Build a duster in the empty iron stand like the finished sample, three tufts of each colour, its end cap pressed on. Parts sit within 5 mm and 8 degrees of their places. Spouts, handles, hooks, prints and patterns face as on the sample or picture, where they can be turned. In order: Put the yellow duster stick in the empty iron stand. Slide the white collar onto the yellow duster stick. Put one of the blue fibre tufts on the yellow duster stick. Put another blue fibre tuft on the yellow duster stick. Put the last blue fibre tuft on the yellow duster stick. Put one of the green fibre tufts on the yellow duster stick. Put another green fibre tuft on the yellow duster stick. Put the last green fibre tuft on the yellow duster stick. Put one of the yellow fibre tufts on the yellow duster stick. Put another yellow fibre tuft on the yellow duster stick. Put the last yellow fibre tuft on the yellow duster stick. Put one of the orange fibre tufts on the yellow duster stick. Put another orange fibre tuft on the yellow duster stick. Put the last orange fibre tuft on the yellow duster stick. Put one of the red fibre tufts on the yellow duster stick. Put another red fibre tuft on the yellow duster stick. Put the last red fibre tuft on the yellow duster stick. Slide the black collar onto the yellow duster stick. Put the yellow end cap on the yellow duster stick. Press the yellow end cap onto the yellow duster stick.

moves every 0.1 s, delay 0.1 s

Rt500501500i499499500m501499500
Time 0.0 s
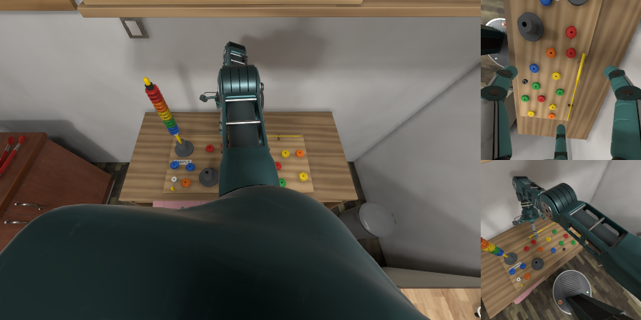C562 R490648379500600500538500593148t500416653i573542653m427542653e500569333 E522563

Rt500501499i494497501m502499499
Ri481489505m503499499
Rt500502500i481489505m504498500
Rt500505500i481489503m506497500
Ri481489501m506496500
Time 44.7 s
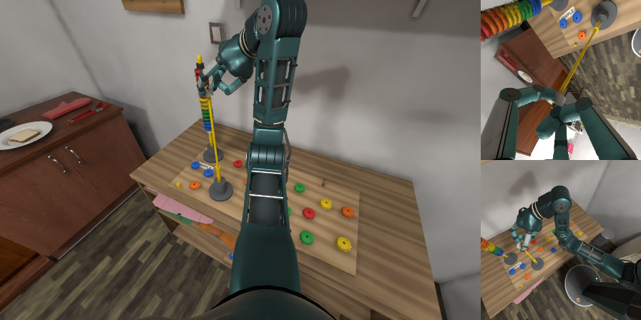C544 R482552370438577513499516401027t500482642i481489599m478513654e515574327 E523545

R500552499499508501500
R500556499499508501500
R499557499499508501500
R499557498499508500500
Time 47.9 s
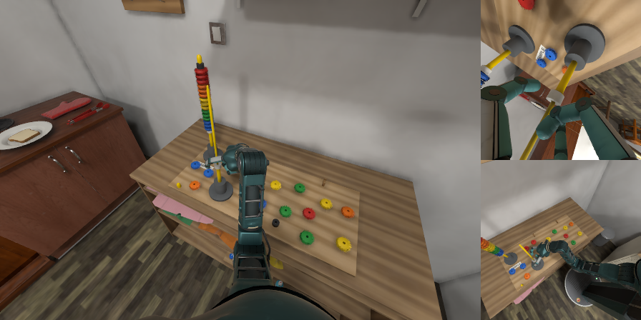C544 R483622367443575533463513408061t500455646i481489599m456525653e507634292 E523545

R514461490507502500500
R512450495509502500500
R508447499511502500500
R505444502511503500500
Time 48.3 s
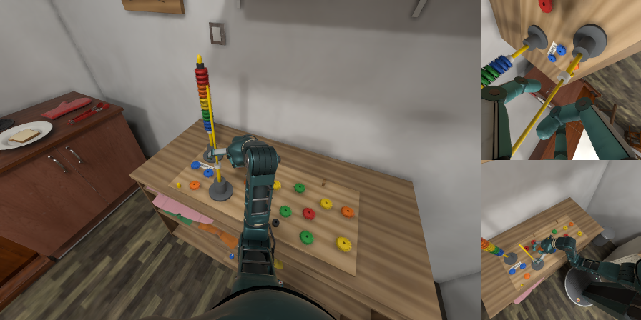C544 R488605364445571544460523411064t500456645i481489599m452528652e510630296 E523545

R503444502511503500500
R500444502511504500500
R498444503511504500500t500500499
R495444503510505501500
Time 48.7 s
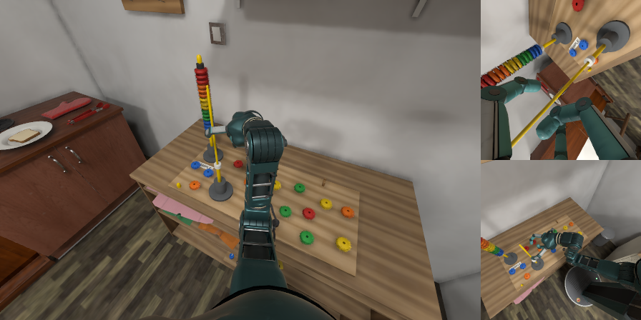C544 R489582366448563558456537419064t500456645i481489599m452528652e511619308 E523545

R492444503509505502500
R486446503508506502500
R480448504506507503500
R470455507501509505500
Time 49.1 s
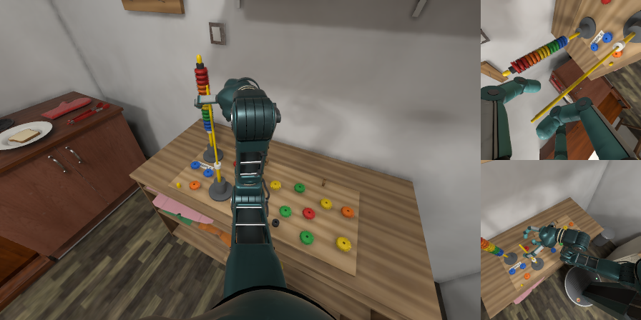C544 R485558367451554569448546428064t500456644i481489599m452528652e505603318 E523545

R462464510496511505500
R455482511491513504500
R453500510488513502500
R455516509486513500500
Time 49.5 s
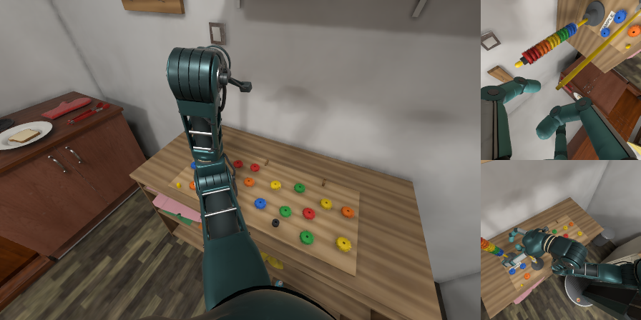C544 R469546371459556572435536434064t500456644i481489599m452528652e484587322 E523545

R460526509486514498500
R465536509487514497500
R469543510489514496500
R475548512491514495500
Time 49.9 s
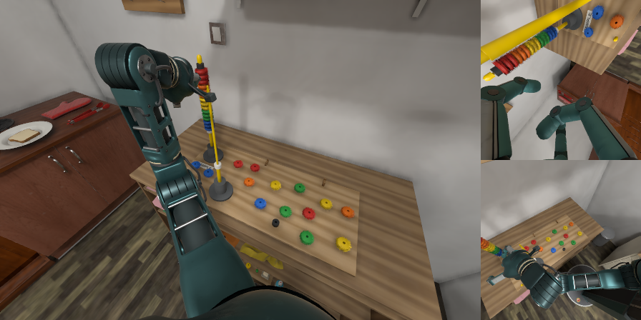C544 R453559375474571565423526441064t500456644i481489599m452528652e464586314 E523545

R480551514493514495500
R487552516495513496500
R493554517497512497500
R498554516498510498500
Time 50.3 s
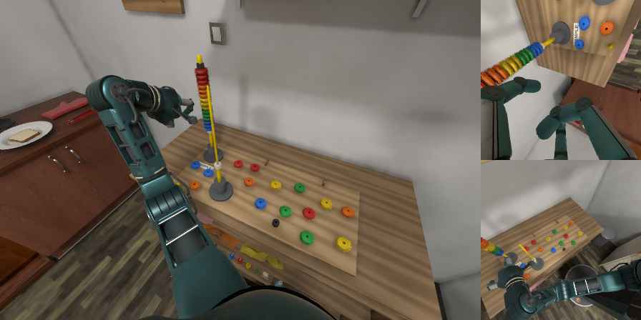C544 R446581381491578561415526455064t500456644i481489599m452528652e458593308 E523545

R501555516499510499500
R504555515500509499500
R507555513501508499500
R510554511501508500500
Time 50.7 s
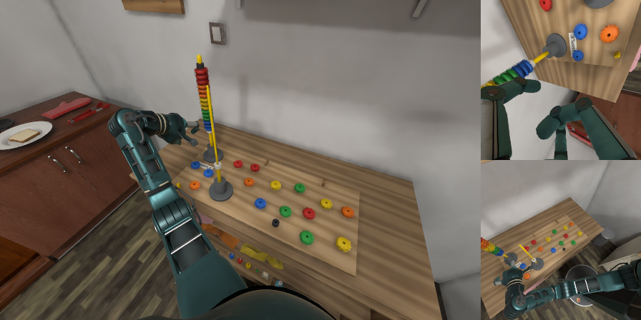C544 R447604388502579561410527467064t500456644i481489599m452528652e460602304 E523545

R512554510501508500500
R513554508501507500500
R515554506501507501500
R517554504501507502500
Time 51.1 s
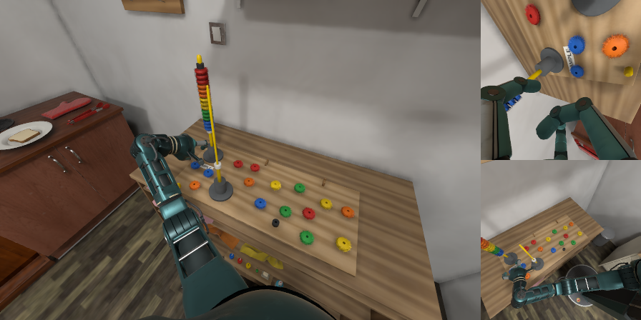C544 R452627392508578562407528477064t500456644i481489599m452528652e464610302 E523545

R518553502501506502500
R517550500501505502500
R515544499500505502500
R511533498500504501500
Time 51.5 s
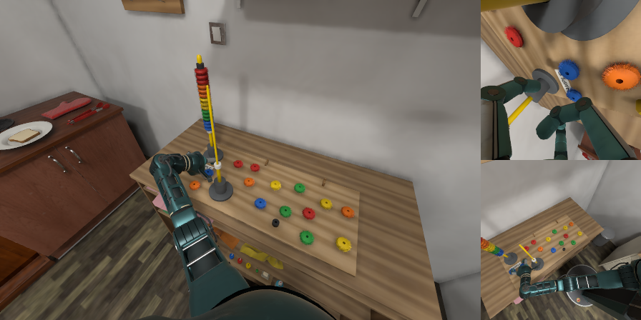C544 R459648392511578562404525486064t500456644i481489599m452528652e470618299 E523545

R507523498
R503511499
hold
R500500500
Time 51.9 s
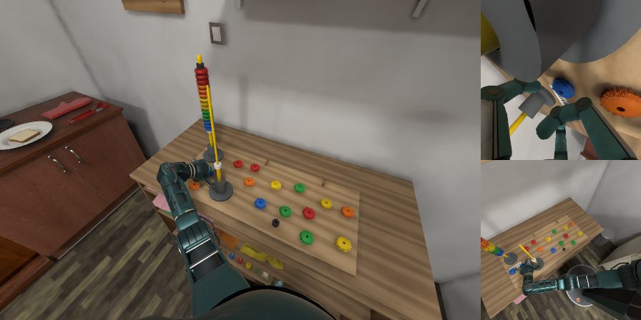C544 R462657392513578561404525488064t500456644i481489599m452528652e472620298 E523545

hold
R500500500
R500504500
R500510499
R499515499
R499517500
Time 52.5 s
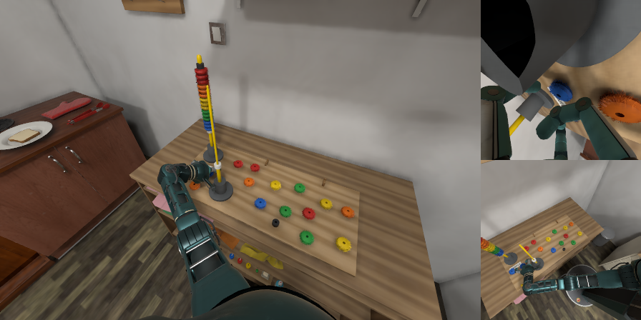C544 R462660392513578561404525488064t500456644i481489599m452528652e472620298 E523545

R500515500
R500512500
R500506500
hold
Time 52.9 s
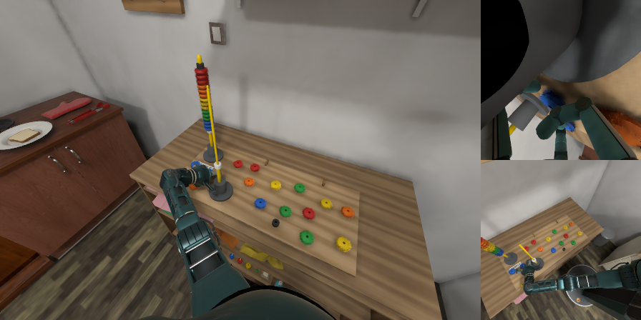C544 R462665392513578561404525488064t500456644i481489599m452528652e472620298 E523545

hold
Rt500511499m508496500
hold
Rt500511499m507496500
Rt500506498m506496500
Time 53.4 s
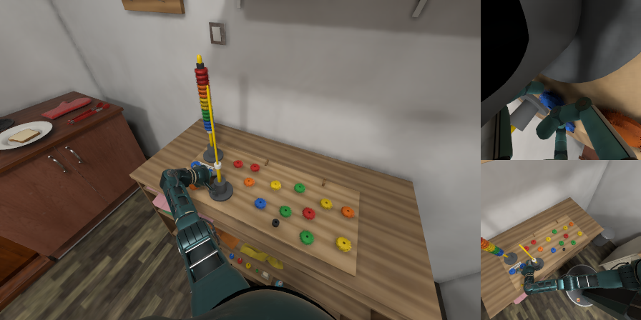C544 R462665392513578561404525488055t500464644i481489599m457525652e471620298 E523545

Rm506496500
Rt500503499m506497500
Rt500503499m506496500
hold
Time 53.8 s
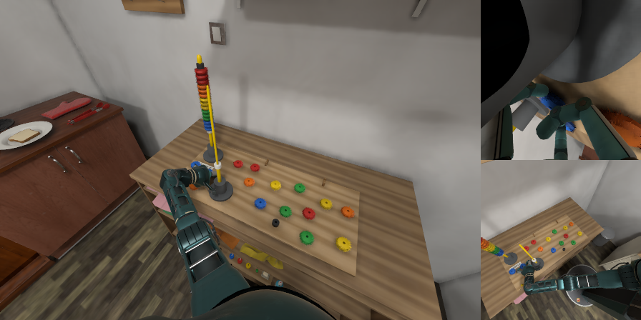C544 R462665392513578561404525488048t500469642i481489599m461522653e471620298 E523545

hold
R499492499499499500500
R497481498499498500500
R493466495497494499500
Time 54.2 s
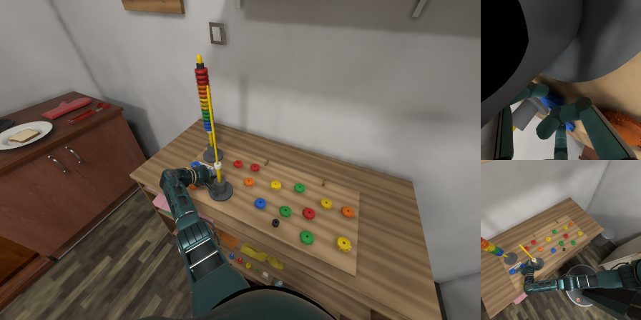C544 R461664391512578561404525488048t500470642i481489599m461522653e472620298 E523545

R490456490495490498500
R489449485495486498500
R490447481495485498500
R492447479495483498500
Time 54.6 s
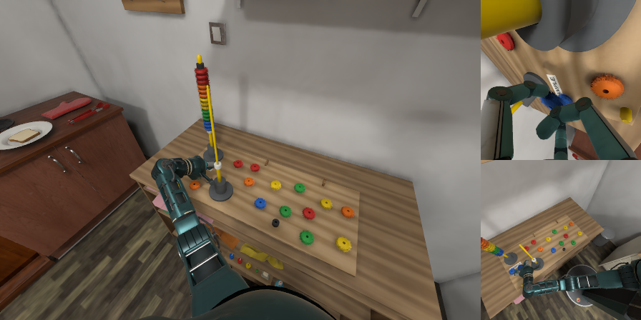C544 R458647388506581558407526474048t500470642i481489599m461522653e472622296 E523545

R494446480497483499500
R496446481499482500500
R497445482500482501500
R499445485501482502500
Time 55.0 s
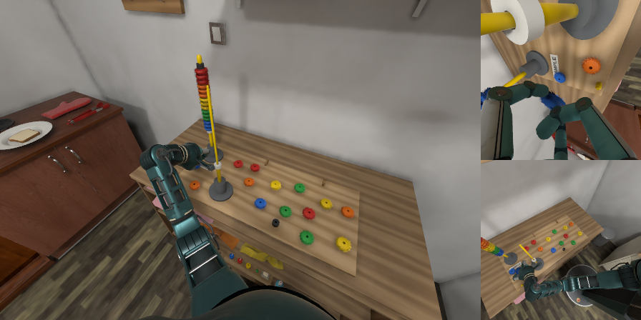C544 R454625379493584554417525451048t500470642i481489599m461522653e471622295 E523545

R499444488503483503500
R499443491505483504500
R499442494507483505500
R500443495507484505500
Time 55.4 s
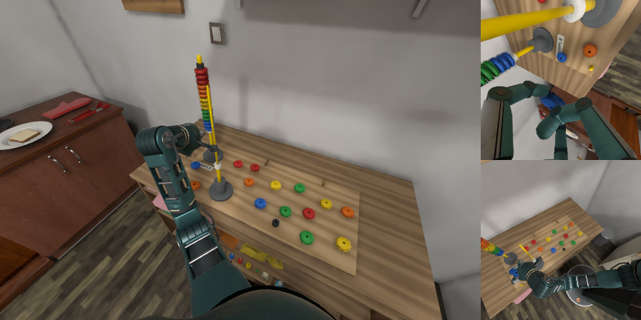C544 R453601374476581554431525432048t500470642i481489599m461522653e471616301 E523545

R502443496508484504500
R504443497508484503500
R506443497508484503500
R509443497508484502500
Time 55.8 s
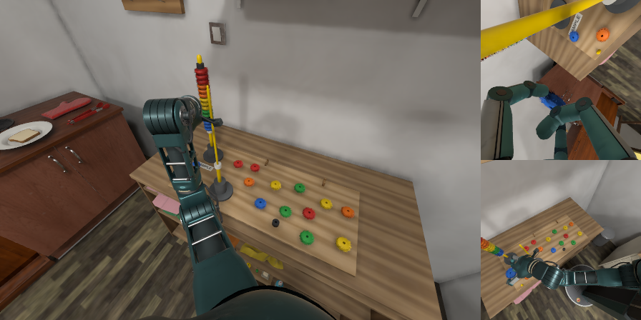C544 R453577372459573555447530421048t500470642i481489599m461522653e474604311 E523545

R514444497507484500500
R520447498505483498500
R527452499502482496500
R534462501498482494500
